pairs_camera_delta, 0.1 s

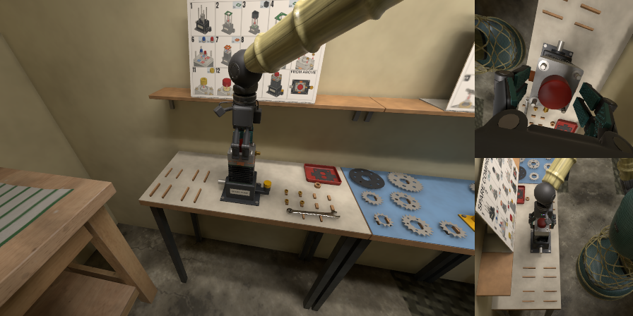R 18 -34 581, -1 81 58, 17 -57 80, 88. Camera 509, 0 -82 -57

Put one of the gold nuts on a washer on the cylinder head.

position x=+19 y=-22 z=-21 rotation rx=+0.0 ry=-1.7 rz=-1.1 grip=-3
